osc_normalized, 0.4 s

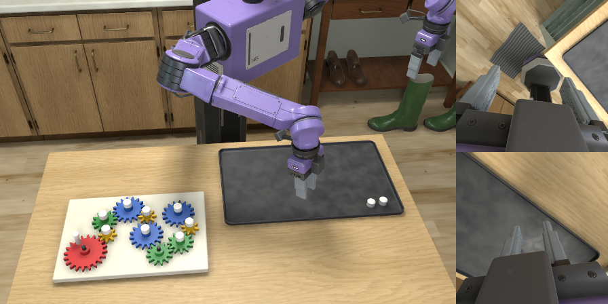R 576 -293 978, 12 2 -99, 18 -98 0, 33. L 556 211 1125, 0 0 -100, 0 -100 0, 94. Base. Camera 1094 -1007 1912, -55 48 -68, 66 75 -1

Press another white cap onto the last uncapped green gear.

[0.310, 0.512, -0.004, -0.004, 0.000, 0.270, 0.30, 0.000, 0.000, 0.000, 0.000, 0.000, 0.000, -1.00, 0.000, 0.000, 0.000]
